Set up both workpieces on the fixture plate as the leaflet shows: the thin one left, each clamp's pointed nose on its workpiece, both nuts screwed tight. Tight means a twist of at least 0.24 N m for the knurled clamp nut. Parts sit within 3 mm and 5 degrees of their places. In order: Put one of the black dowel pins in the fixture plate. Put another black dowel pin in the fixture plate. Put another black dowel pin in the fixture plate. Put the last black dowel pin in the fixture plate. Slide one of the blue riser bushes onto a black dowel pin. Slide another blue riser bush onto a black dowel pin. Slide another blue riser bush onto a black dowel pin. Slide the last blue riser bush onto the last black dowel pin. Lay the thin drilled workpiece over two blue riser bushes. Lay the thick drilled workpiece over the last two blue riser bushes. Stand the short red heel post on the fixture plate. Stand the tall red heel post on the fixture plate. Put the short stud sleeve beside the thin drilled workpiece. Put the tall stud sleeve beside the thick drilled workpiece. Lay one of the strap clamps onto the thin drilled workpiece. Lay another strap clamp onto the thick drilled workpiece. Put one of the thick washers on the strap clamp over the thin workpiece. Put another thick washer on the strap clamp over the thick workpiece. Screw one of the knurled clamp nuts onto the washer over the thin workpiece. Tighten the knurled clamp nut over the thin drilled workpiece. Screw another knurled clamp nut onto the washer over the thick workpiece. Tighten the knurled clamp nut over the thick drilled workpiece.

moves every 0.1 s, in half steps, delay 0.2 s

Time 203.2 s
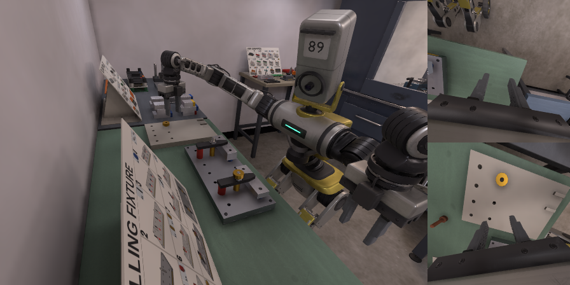C530 R460588465500600500558500581046e505557515 L576585318500600500539500408042e640562316

R461538555503486501500
R477546533503490501500
R490540515
R497526504
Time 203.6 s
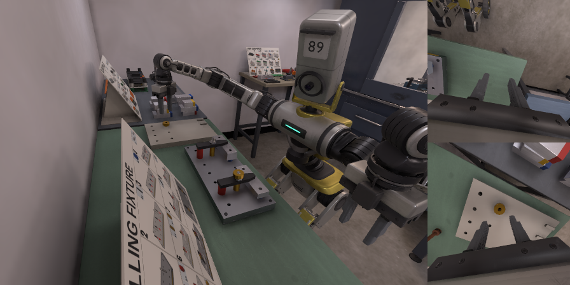C530 R450595479500600500547500588046e505562519 L576585318500600500539500408042e640562316

R500512500
hold
hold
hold
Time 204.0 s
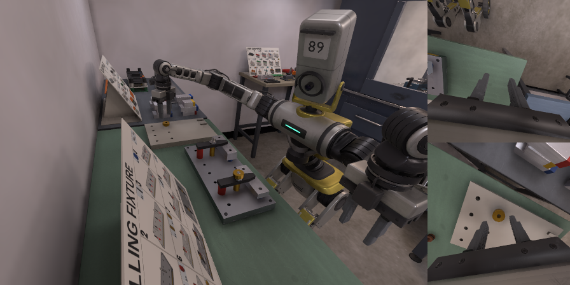C530 R449600480500600500546500589046e506564520 L576585318500600500539500408042e640562316

R500516500
R500534500498500501495
R500544500
R502542499
R500530500
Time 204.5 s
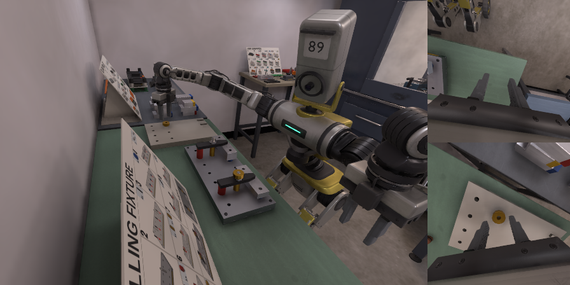C530 R449603480500600500546500589041e506566521 L576585318500600500539500408042e640562316

R500520500
R500510500
R500506500
hold
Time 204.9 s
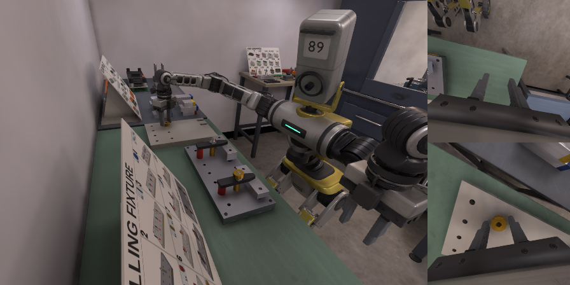C530 R449610480500600500546500589041e506568523 L576585318500600500539500408042e640562316

R500500500500500500476
hold
hold
hold
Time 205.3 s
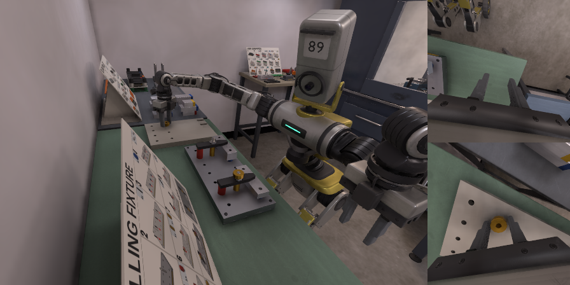C530 R449611480500600500546500589032e506569523 L576585318500600500539500408042e640562316

R500496500
R501472497500498500500
R503444496500496500500e499474489
R513420486500488500500e499464485
R524410473500478500500
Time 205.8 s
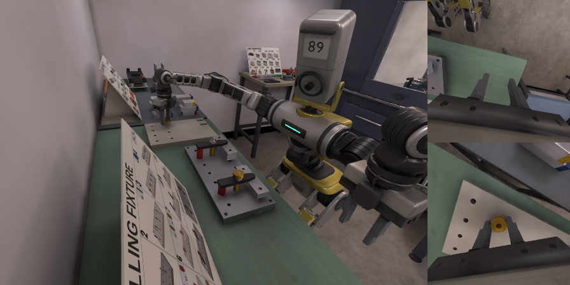C530 R449607480500600500545501589032e506568523 L576585318500600500539500408042e640562316

R542420455502464499500
R556440439502450499500
R565464427500440500500e501474486
R571484421500434500500e504472486
